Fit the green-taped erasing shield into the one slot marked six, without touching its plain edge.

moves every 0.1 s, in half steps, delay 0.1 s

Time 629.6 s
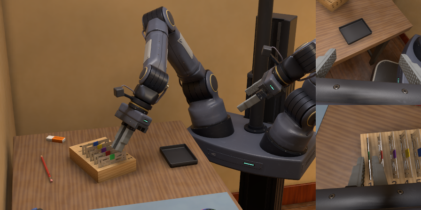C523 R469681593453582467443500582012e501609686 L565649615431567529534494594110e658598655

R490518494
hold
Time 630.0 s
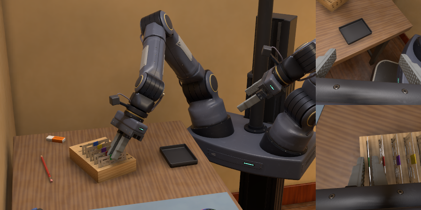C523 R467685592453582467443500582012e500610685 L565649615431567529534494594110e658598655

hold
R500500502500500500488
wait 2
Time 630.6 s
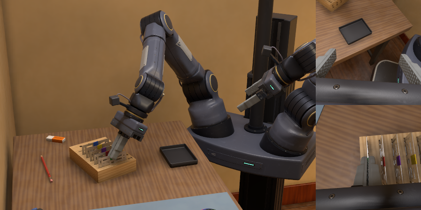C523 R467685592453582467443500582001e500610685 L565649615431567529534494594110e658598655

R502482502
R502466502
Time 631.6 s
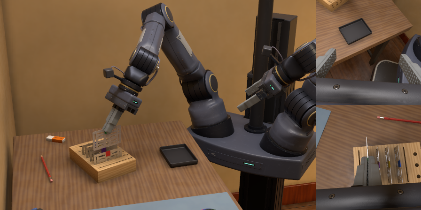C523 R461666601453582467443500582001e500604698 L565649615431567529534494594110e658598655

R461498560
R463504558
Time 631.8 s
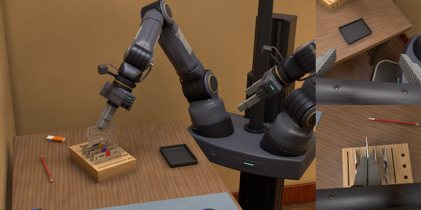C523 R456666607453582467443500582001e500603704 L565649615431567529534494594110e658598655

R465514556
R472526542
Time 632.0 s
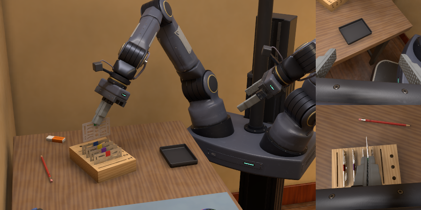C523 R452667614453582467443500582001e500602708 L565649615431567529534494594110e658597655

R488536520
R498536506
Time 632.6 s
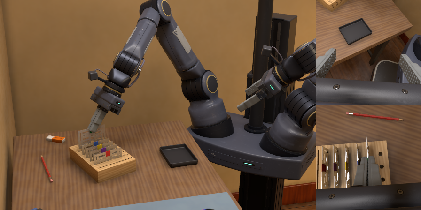C523 R449676618453582467443500582001e499603708 L564649615431567529534494594110e658597655

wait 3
R502500500
R502504500
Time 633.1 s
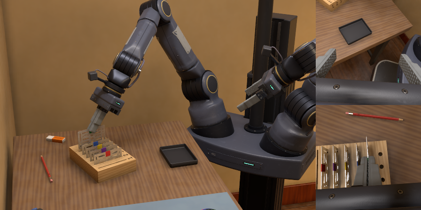C523 R449676618453582467443500582001e499603708 L564649615431567529534494594110e658598655

R502508500
R502508502
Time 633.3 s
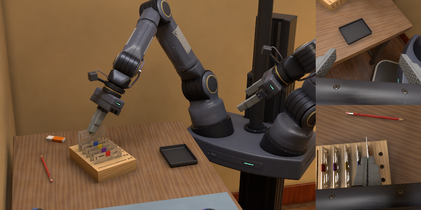C523 R449677617453582467443500582001e499603708 L565649615431567529534494594110e658598655

R502508502
R500510502
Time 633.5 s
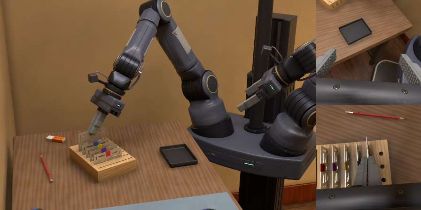C523 R449678617453582467443500582001e499603707 L564649615431567529534494594110e658598655

R500510500
R502510502
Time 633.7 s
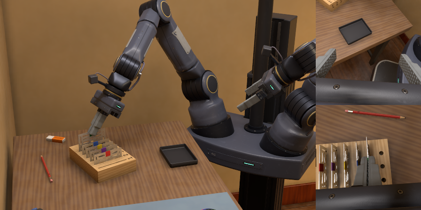C523 R449679617453582467443500582001e498603707 L565649615431567529534494594110e658598655

R502510502
R502508502
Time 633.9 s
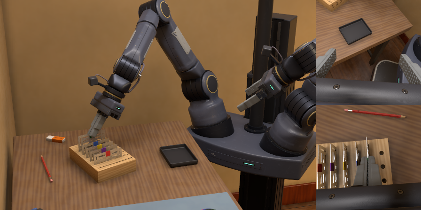C523 R449680617453582467443500582001e498604707 L564649615431567529534494594110e658598655

R500508502
R500508500
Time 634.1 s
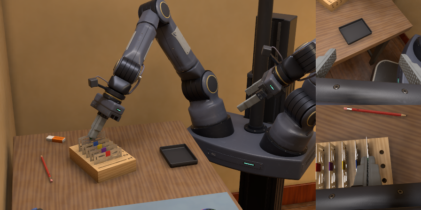C523 R449681617453582467443500582001e498604706 L564649615431567529534494594110e658598655

R500510500
R502510502
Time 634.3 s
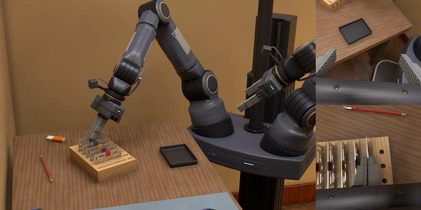C523 R449683617453582467443500582001e498604706 L564649615431567529534494594110e658598655

R502508502
R502508502
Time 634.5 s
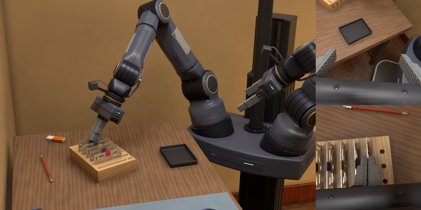C523 R449684617453582467443500582001e498604705 L564649615431567529534494594110e658598655

R502508502
hold
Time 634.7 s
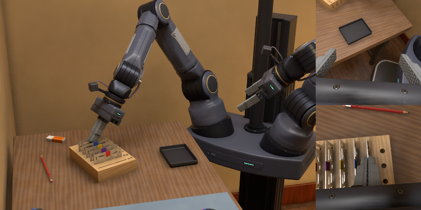C523 R449685617453582467443500582001e498604705 L565649615431567529534494594110e658598655

hold
R500500502500502502512
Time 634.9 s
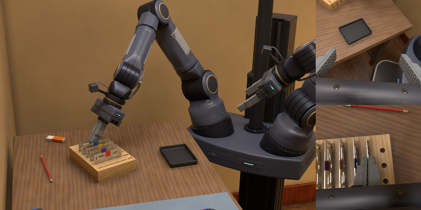C523 R449685617453582467443500582001e498604705 L565649615431567529534494594110e658597655

hold
R500500502500500500500
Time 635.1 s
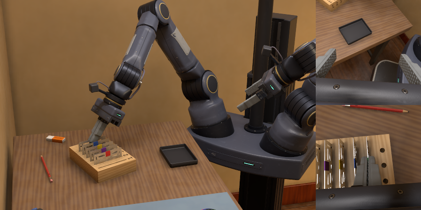C523 R449685617452581467443500582001e498604705 L565649615431567529534494594110e658597655

hold
R500500500
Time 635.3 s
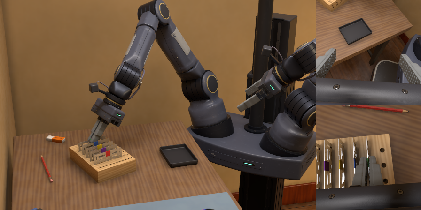C523 R449685618452582467443500582012e498604705 L564649615431567529534494594110e658598655

hold
R502496502
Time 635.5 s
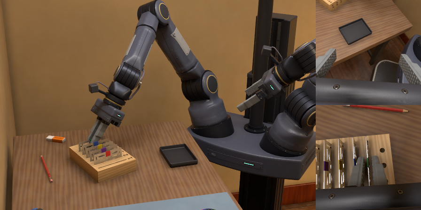C523 R449685617452582467443500582012e498604705 L564649615431567529534494594110e658598655

R508482506
R514464510
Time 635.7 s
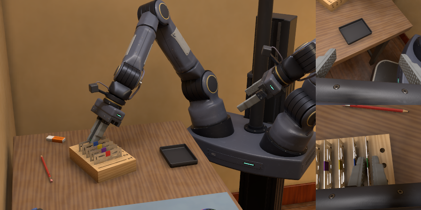C523 R450684618452582467443500582012e498604706 L564649615431567529534494594110e658598655

R518444514
R522430516
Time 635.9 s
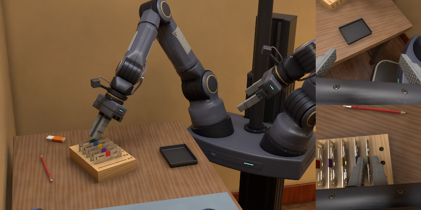C523 R452679619452582467443500582012e500602709 L565649615431567529534494594110e658598655

R526420518
R524420518
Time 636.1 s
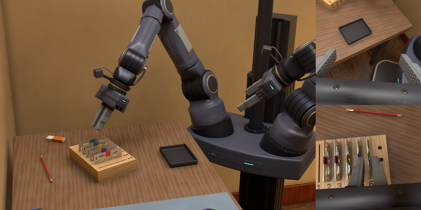C523 R454670621452581467443500582012e503600713 L565649615431567529534494594110e658597655

R520434514
R514452510
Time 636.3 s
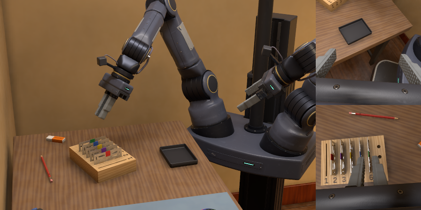C523 R457662622452581467443500582012e505599716 L565649615431567529534494594110e658597655

R508472506
hold
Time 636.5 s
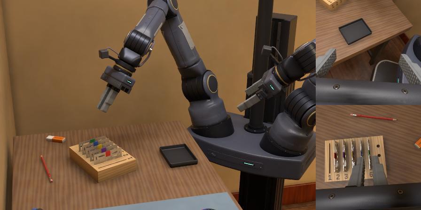C523 R458659623452582467443500582012e506599717 L565649615431567529534494594110e658597655

hold
hold
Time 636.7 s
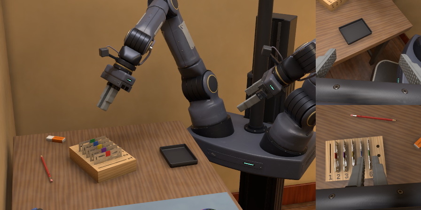C523 R458659623452582467443500582012e506599717 L564649615431567529534494594110e658597655

hold
hold
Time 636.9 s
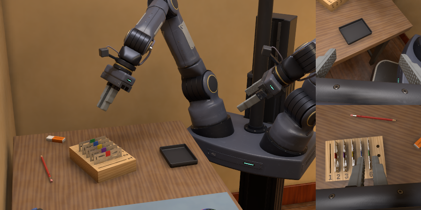C523 R457659623452582467443500582012e506599717 L564649615431567529534494594110e658597655

hold
R502498502
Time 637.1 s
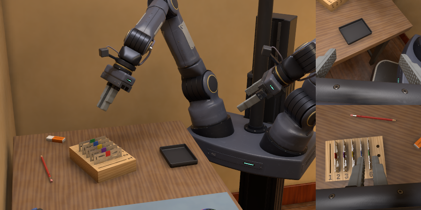C523 R457659623452582467443500582012e506599717 L565649615431567529534494594110e658597655

hold
hold
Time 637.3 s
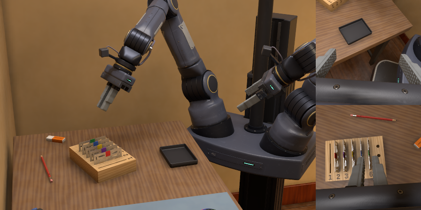C523 R458659623452582467443500582012e506599717 L565649615431567529534494594110e658597655

done
